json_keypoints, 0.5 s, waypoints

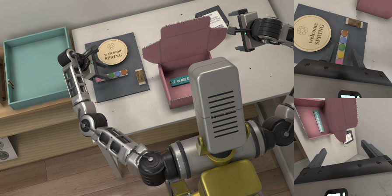R 404 -193 368, 61 14 -78, 79 0 62, 110. L 570 292 73, -2 -60 -80, -100 3 0, 51. Base. Camera -271 256 1446, 43 -7 -90, -28 -96 -6
{"right": {"points": [330.9, -209.8, 461.8, 352.8, -193.1, 328.2, 455.3, -192.9, 408.1]}, "left": {"points": [572.3, 364.5, 168.7, 534.4, 293.3, 72.9, 605.8, 291.1, 73.0]}, "base": [0.0, 0.0, 0.000]}

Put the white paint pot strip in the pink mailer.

{"right": {"points": [331.0, -209.8, 461.8, 352.8, -193.2, 328.1, 455.3, -193.0, 408.1]}, "left": {"points": [572.0, 347.8, 122.4, 534.1, 276.5, 26.7, 605.5, 274.3, 26.8]}, "base": [-0.1, 0.0, 0.000]}
